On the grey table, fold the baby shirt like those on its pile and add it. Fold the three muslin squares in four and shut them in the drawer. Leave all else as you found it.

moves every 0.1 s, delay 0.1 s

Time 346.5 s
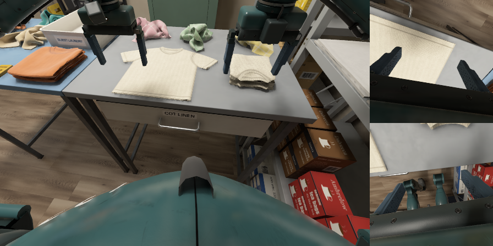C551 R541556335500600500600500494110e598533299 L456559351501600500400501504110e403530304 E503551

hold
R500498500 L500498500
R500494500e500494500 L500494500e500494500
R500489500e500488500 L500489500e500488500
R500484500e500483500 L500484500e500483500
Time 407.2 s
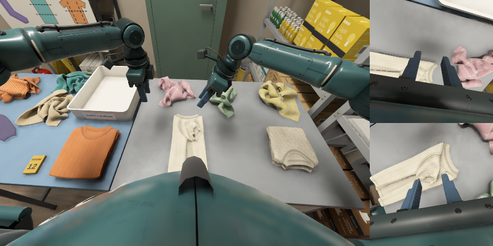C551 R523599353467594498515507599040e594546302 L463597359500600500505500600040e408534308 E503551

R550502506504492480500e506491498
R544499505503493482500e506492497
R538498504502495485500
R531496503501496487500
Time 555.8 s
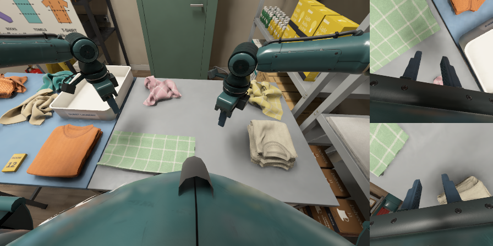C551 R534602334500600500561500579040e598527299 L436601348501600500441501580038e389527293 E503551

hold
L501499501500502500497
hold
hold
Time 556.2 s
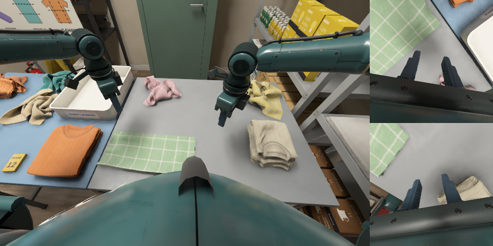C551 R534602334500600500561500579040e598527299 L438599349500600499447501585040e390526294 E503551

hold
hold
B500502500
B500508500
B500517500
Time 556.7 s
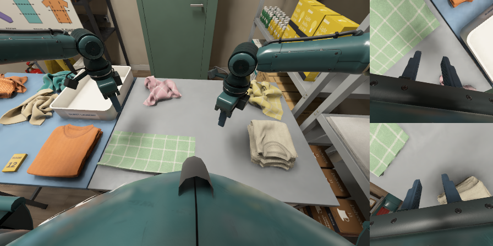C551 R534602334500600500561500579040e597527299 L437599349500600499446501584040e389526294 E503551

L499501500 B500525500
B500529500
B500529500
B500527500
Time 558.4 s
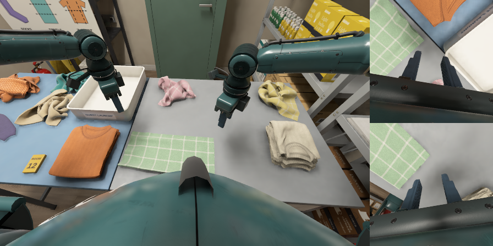C551 R534602332500600501564500577040e599527298 L441600348500600499453501588040e391526295 E503551

R499503488501507501500 L519502497499514499500
R499503487501507501500 L520502497499514499500
R499503486501507501500 L522502496499515499500
R498503485501508501500 L523502496499516499500
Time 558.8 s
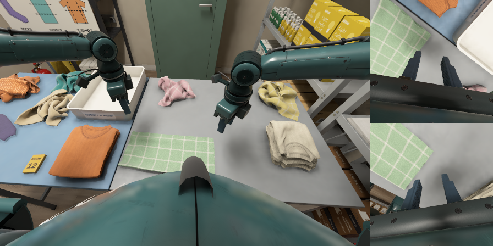C551 R534604326498600502572500569040e601527297 L450601347502600497475503597040e396527299 E503551

R498503484502508501500 L524502496499518499500e514498510
R499503484502509501500 L524502496499518499500
R499504484502509501500 L525502496499518499500
R498504483501509501500 L526503495499519499500
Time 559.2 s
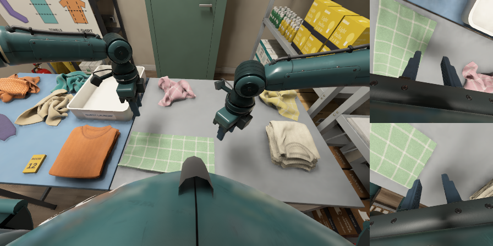C551 R533605320497600505580499560040e603528296 L460602345502600495498505600040e402527304 E503551

R498504483501509501500 L527503496499519499500
R499504484501509501504e500498499 L526503495499519499505
R499505484501509501500 L527503495499519499500
R498504485502509501497 L527503495499519498496
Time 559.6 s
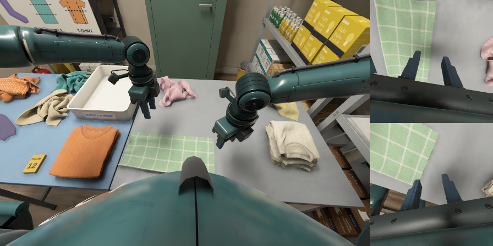C551 R532607312497600508588499548044e604528295 L473603343501600493530506595045e410529308 E503551

R498504486502509501500 L526504496499519498500e521501509
R497504487501509501500 L525503496499519499500e520502508
R497505487501508501500 L525503496500518499500e521504508
R498505488501508501500 L524504495499518499500e520505507
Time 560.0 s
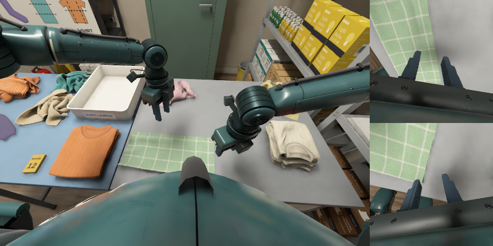C551 R531609307496599511593500537041e604529295 L482604341501600491553507584041e419530312 E503551

R498505490502508500500 L523504495499517499500e519505506
R497505492502507500504 L522504496499516499504e518504505
R497505494501507501500 L521504496499515499500
R498505495501506501497 L520504496499514499500
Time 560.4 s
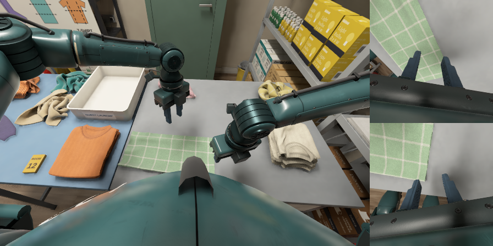C551 R530611303497599514597499526045e602531297 L492606339500599490573507568045e428533315 E503551

R498505497501506501500 L519505496499514499497
R497506498500505501500 L518506496499513499500
R496507499500505501500 L518508496498513499500
R496508499500506501500 L518509496498513498500
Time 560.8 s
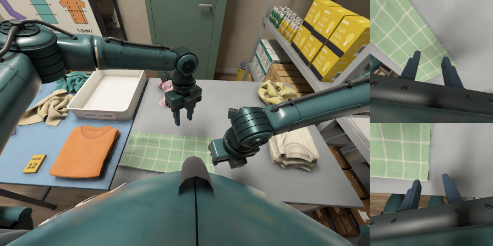C551 R529614302497599515599501517042e601534298 L501609337499599487586507550042e435536316 E503551

R496508499501506501500 L518510496498513498500
R496509498501505501500 L517511496498513499500
R495509498500505501500 L517512496498513499500e519506500
R495509499500505501500 L517513495498512499500
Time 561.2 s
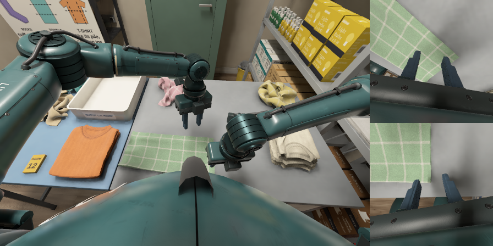C551 R527617301497599516600502509042e599537299 L508613336498599485594507534042e443540317 E503551

R495509499501504501500 L517513495498512499500
R496510499501504502500 L516513496498512499500
R496509499500505502500 L516513496498511499500
R496509499500505501500 L515513496499511499500
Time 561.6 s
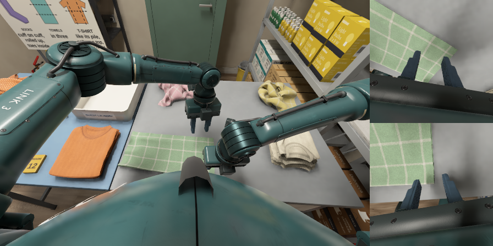C551 R525621301496599517600504502042e597541300 L515619334496598482598507516042e452545316 E503551

R496508499500504501500 L514512497499510499500
R496508499501503501500 L512511497499509499500
R497507499501503501500 L512511497498508499500
R497506499500503500500 L511509497499508499500
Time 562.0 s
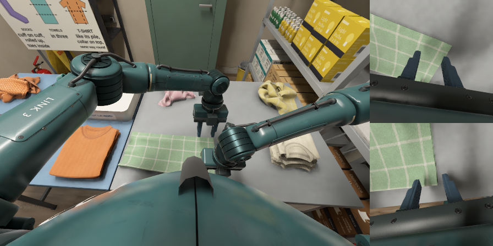C551 R524625300495598517600505497042e595545301 L521624332495598480600505501042e459549314 E503551

R498505499500503500500e494501503 L509507497499507499500
R498504500e497501502 L507506498499505499500
R498502500500501501500e500502500 L504504499500503500500
R499501500
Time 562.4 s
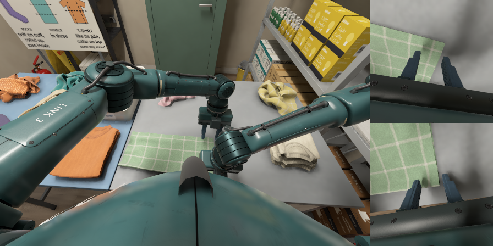C551 R523627300495598518600506493042e594546302 L525627331494598479600504492042e463551313 E503551

R500500500500500500500 L500500500500500500500
hold
R500501500
R500503500 L500503500
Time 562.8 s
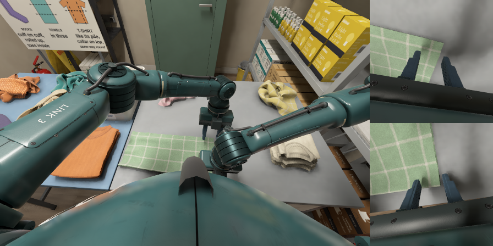C551 R523627300495598518600506493042e594546302 L525627331494598479600504492042e463551313 E503551

R500506500 L500506500
R500509500 L501508501
R501510500 L501509501
R501511501 L501510500
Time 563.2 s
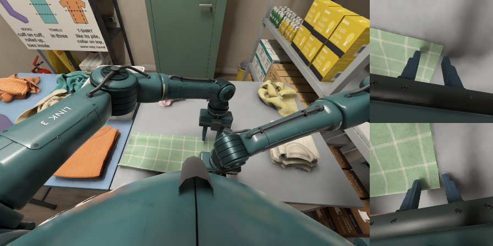C551 R523630300495598518600506493042e594548302 L525630332494598479600504492042e464553312 E503551

R501511501 L501510500
R500509500 L501509501
R500507500 L500507501
L500504500
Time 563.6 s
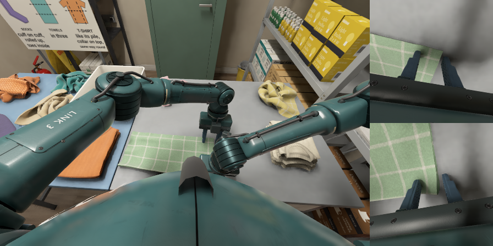C551 R523634300496598518600506493042e594550302 L525633332494598480600505492042e465556312 E503551

hold
hold
hold
R500504500500500501495 L500504500500500500495
hold
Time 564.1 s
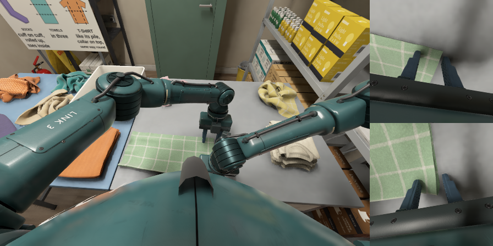C551 R523634300496598518600505493042e593550302 L525633332494598480600505492041e465556312 E503551

hold
hold
hold
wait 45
R498504501500500501494 L500504500500500499493
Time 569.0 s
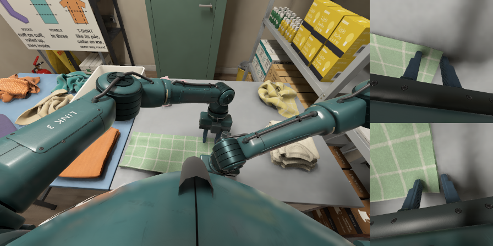C551 R523634300497598518600505493037e593550302 L525633332494598480600505492036e465556312 E503551

hold
hold
R499504500499501502497 L500504500499500500500
hold
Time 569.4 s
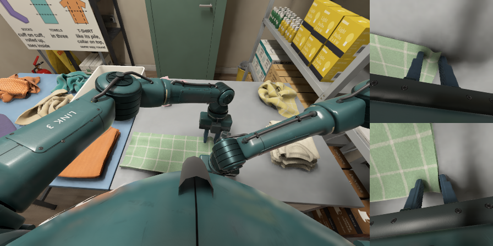C551 R523634300496598518600505493029e593550302 L525633332494598480600505492030e465555312 E503551

R499504500500500501500
R499504500500500501496 L500504500500500499495
hold
hold
